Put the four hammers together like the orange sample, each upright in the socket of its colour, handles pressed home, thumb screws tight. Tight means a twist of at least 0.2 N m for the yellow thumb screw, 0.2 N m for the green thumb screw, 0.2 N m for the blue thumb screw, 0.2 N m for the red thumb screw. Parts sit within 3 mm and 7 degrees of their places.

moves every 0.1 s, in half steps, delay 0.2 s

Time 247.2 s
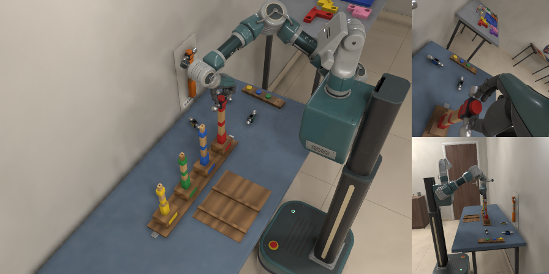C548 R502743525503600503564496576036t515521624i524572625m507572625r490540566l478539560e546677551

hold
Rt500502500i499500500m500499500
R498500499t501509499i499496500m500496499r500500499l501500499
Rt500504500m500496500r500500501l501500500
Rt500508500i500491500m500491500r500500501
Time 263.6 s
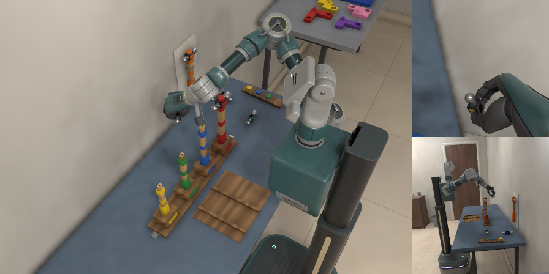C548 R457749501500591542400500499018t516530624i524563625m507562625r489543556l478542551e544682529

B499534499
B500523500
B500512500
hold
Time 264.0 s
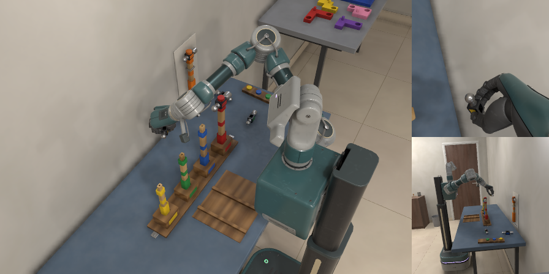C548 R447749486500591542400500500018t516530624i524563625m507562625r489543556l478542551e536682516

hold
R502498499
hold
hold
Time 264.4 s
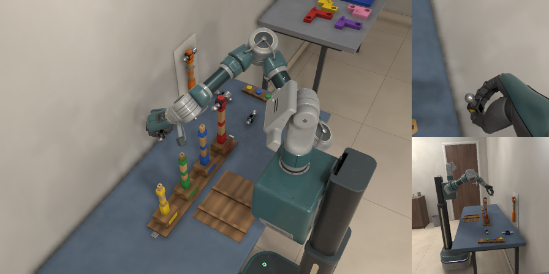C548 R448749486500591542400500500018t516530624i524563625m507562625r489543556l478542551e536682516

hold
hold
hold
R503496481501500504500
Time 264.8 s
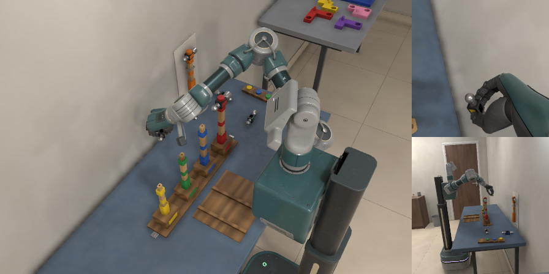C548 R447749486500591542400500500018t516530624i524563625m507562625r489543556l478542551e535682515

R503492460500504508500
R503488429499518511500
R504488403499534511500
R504492387499544513500
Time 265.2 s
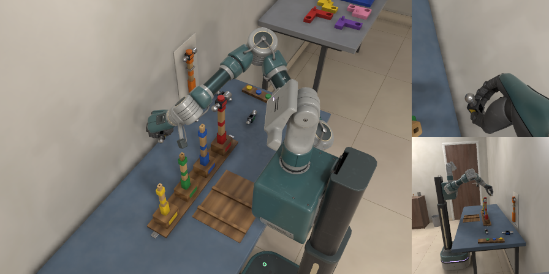C548 R448748479498591542400495505018t516530624i524563625m507562625r489543556l478542551e531681512

R505498382500550515500
R505508384500550515500
R505520391502546516500
R503538408505532517500e414540408
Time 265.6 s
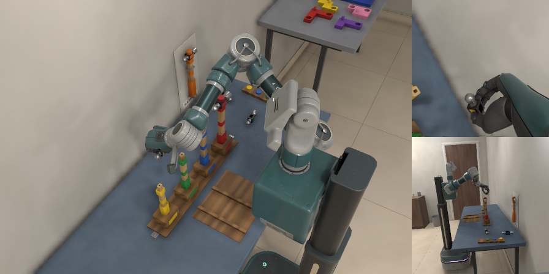C548 R448747458502591542407487534018t516530624i524563625m507562625r489543556l478542551e510677493

R503548429506516515500e431568438
R501544460505506509500e455566473
R502530485504502505500e477546492
R503514497
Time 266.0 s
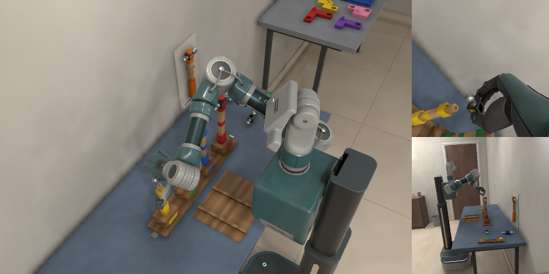C548 R449755440501590544417476551018t516530624i524563625m507562625r489543556l478542551e496688478

R504506499
hold
hold
hold
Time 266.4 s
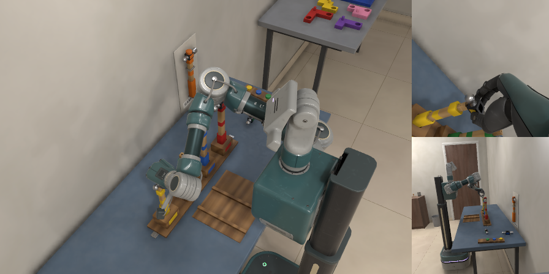C548 R449758440500589545418474551018t516530624i524563625m507562625r489543556l478542551e495690478

hold
hold
R502498499
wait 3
R500502500
R498504501498496501500e501514510
R496508499e498526515
R498508499e497526511
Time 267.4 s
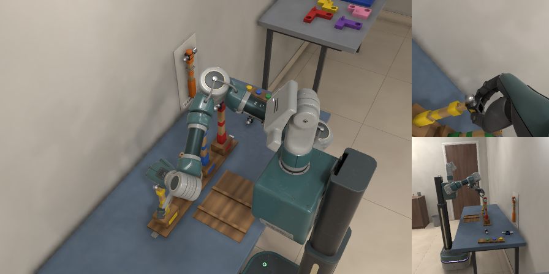C548 R449759440500589545418474551018t516530624i524563625m507562625r489543556l478542551e495691479

R499508498e496524507
R497502497e496524507
R495500497e497520505
R493500498e497520505
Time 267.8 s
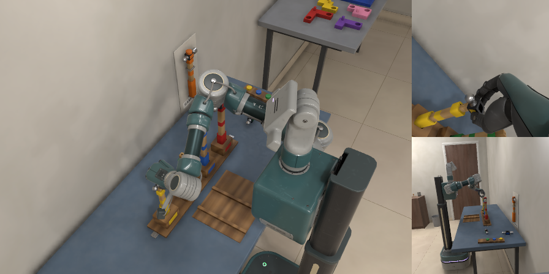C548 R448760440499590544417474549018t516530624i524563625m507562625r489543556l478542551e494697481

R495500497501500496500e497524505
R495500497501500489500e495532505
R495502497501500483500e494532502
R496502499501500481500
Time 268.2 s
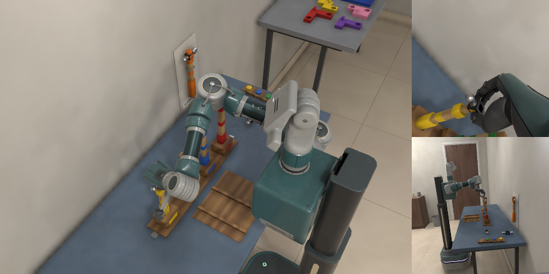C548 R447761440501590544416476549018t516530624i524563625m507562625r489543556l478542551e493702482

R495502497500500479500
R497502497500500479500
R497502497501500481500
R498502499501500481500
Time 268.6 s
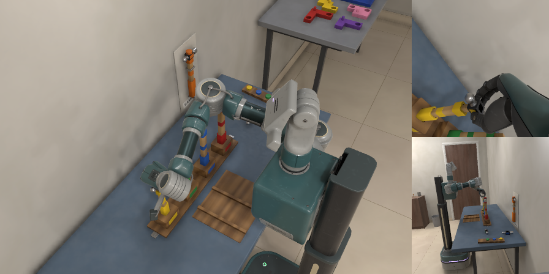C548 R446761440514588545414488550018t516530624i524563625m507562625r489543556l478542551e492704480

R498502499501500483500
R502504499
R506508498
R504510499
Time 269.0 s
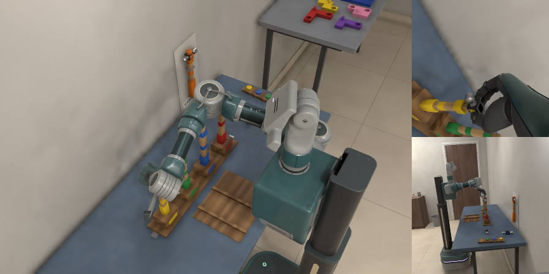C548 R446762440525585546413499550018t516530624i524563625m507562625r489543556l478542551e491704479

R502510499
R502508499
R502508499
R502510499
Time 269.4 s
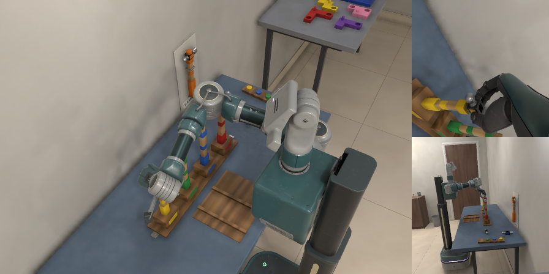C548 R446764440525585546413499549018t516530624i524563625m507562625r489543556l478542551e491705479

R501510498
R501510498
R501508498
R502498499
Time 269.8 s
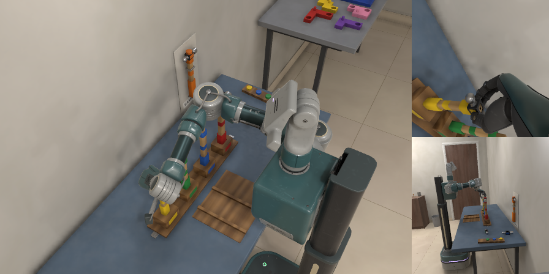C548 R446766440525585546413499550017t515530624i524562625m507562625r489543556l478542551e491706479

hold
hold
hold
hold
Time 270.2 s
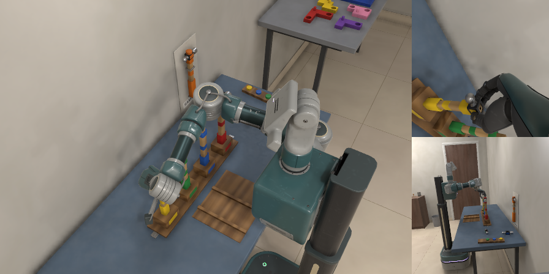C548 R446766440525585546413499549018t515530624i524562625m507562625r489543556l478542551e491706479

hold
Rt502517495i499492497m499492496
Rt501505499i500498499m500497499
Rt500499500i500501500m500501500
Rt500499500i500501500m500501500
Rt500498500i500502500m500502500
Rt500498500i500503500m500502500
Rt500494500i500506500m500507500r500499502l500499501
Rt500494500i500507500m500507500r500498504l500499504
Rt500496500m500506500r501497505l500499503
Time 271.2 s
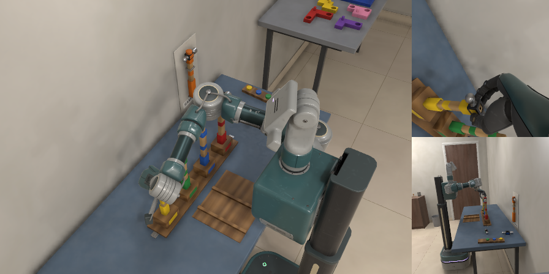C548 R446766440525585546413499550026t515526624i524567625m507566625r489543556l478541551e491706479

Rr500499506l501499505
R502496499r500500504
R502482499r500500504l500500503
R505468505t500499500i500501500m500501500l500500502
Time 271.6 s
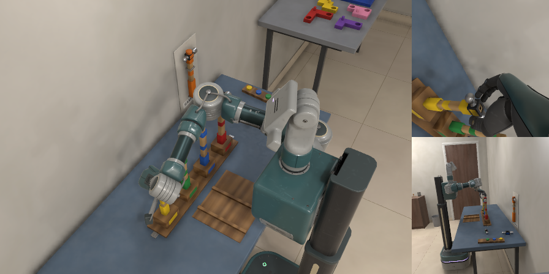C548 R446766440525585546413499549036t515522624i524572625m507572625r490541562l478540556e491706479

R513458525498500501500r500500502
R522456550495500504500e535458552
R532458578493502504500t500499500r500500501l501500501e559428569
R541466595493508504500e573412569
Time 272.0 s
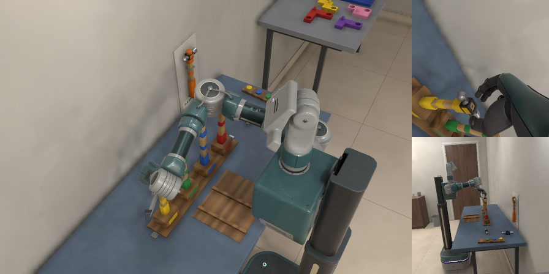C548 R448758445524586544413499549037t515521624i524573625m507573625r490541565l478540558e495700485

R543472602493524504500e574432565
R541476603493540504500l500499501e569450554
R538482606491548507500e569446541
R538484606492552508500e568454537
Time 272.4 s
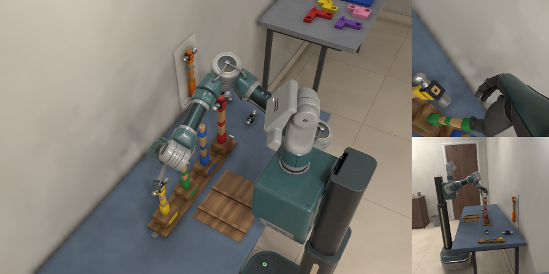C548 R457752466528589535422499563038t515520624i524573625m507573625r490540566l479540559e510685498

R542486605494554508500e563464532
R542490605496554507500e561478533
R540492605496556509500e558494538
R540496607496558509500e555510541
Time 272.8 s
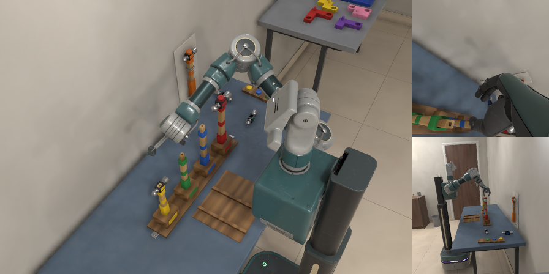C548 R465750489532593519452499588038t515520624i524573625m507573625r490540566l479539560e524677506

R540498607496558509500e552516539
R543500604499558511500e549518536
R545504604501560510500e546520533
R549508603501562510500
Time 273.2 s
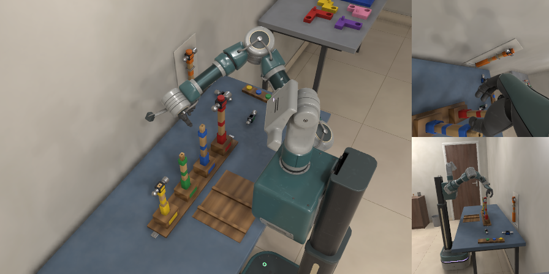C548 R473750508531595504487500599038t515520624i524573625m507573625r490540566l479539560e536679514

R551510600503562510500
R554512597505562511500
R561514593505562511500
R568516589505560509500
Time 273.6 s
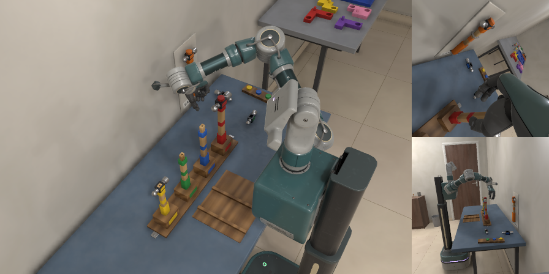C548 R483752530522597492532500595038t515520624i524573625m507573625r490540566l479539560e545684520

R575518583507560509500
R579522576508562508500e544524517
R587524565508562506500
R591524558508560506500
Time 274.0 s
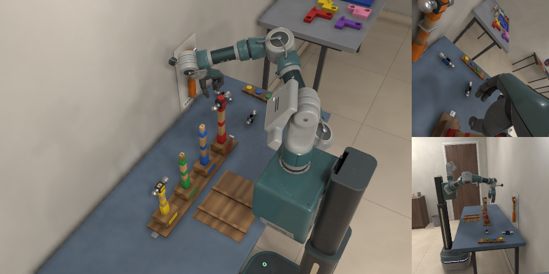C548 R497756549511599489570501571038t515520624i524573625m507573625r490540566l479539560e556690525

R594532548509560504500
R594542540509560504500
R588556534509558502500
R582568527509556502500
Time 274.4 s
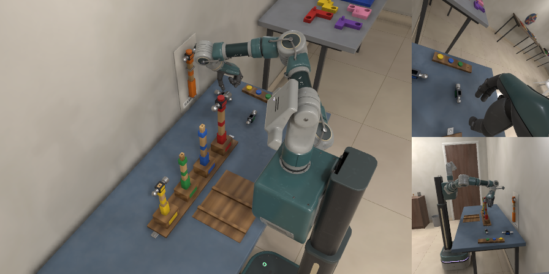C548 R516762561503600492594500533038t515520624i524573625m507573625r490540566l479539560e567696527

R569582518510556499500
R555592512508554500500
R540600508504552499500
R528602505502550499500
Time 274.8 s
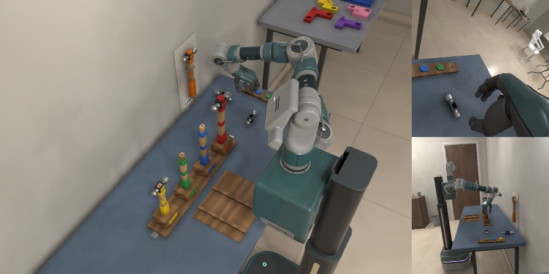C548 R532778567500600498600500492038t515520624i524573625m507573625r490540566l479539560e573705529

R517594501502544499500
R510580497501534502500
R503556497501522502500
R501534498500512500500e485534498
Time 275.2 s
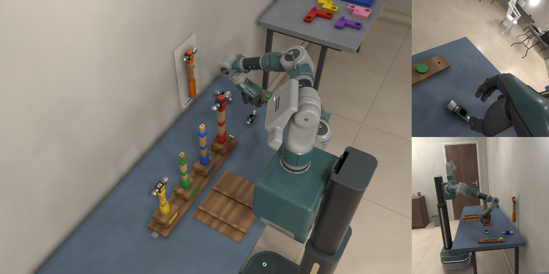C548 R538799569500600500591500459038t515520624i524573625m507573625r490540566l479539560e568715530

R499516498500506500500e493522498
Re496512499
hold
hold
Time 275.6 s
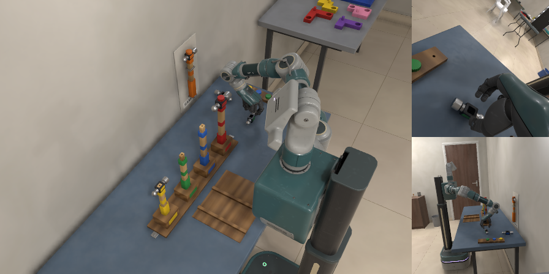C548 R538806569500600500587500451038t515520624i524573625m507573625r490540566l479539560e566719530

hold
hold
R501496496
R500496494
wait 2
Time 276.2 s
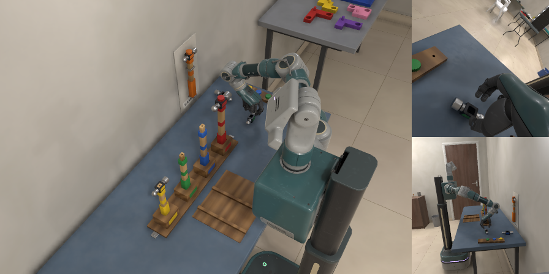C548 R538806568500600500587500451038t515520624i524573625m507573625r490540566l479539560e567719530

R499500498
R499512498
R501526496
R501538496
R501540496t500503500i500498500m500497500
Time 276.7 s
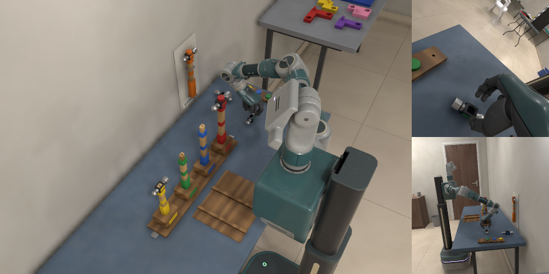C548 R538808568500600500587500451038t515520624i524573625m507573625r490540566l479539560e565720530

R501534496t500504499i499499500m500498499
R501522498t501512498i499495499m499494498r500500498l500501498
R499510498t500502500i500499500m500499500r500499500l501500500
Rt500507499i500496500m500496500r500500499l501500499
